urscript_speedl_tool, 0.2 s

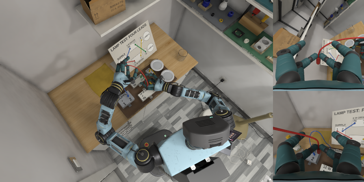R 57 968 441, -89 20 40, 44 22 87, 66, tips 19 -41 131, 19 41 131, -19 9 127, -19 -9 127. L -35 713 412, 37 18 91, 50 79 -36, 66, tips 19 41 131, 19 -41 131, -19 -9 127, -19 9 127. Base. Camera 1260, 0 94 35, 100 0 0

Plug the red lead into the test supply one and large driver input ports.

speedl(in_tool([-0.082, -0.030, 0.009, -0.33, 0.02, -0.21]), a=5) # right
rq_move(103) # right
set_thumb([0.000, 0.000, 0.000]) # right
set_index([0.000, 0.000, 0.000]) # right
set_middle([0.000, 0.000, 0.000]) # right
set_ring([0.000, 0.000, 0.000]) # right
speedl(in_tool([-0.175, 0.122, -0.033, 0.22, 0.02, -1.09]), a=5) # left
rq_move(104) # left
set_thumb([0.000, 0.000, 0.000]) # left
set_index([0.000, 0.000, 0.000]) # left
set_middle([0.000, 0.000, 0.000]) # left
set_ring([0.000, 0.000, 0.000]) # left
set_base([0.000, 0.000, 0.00])
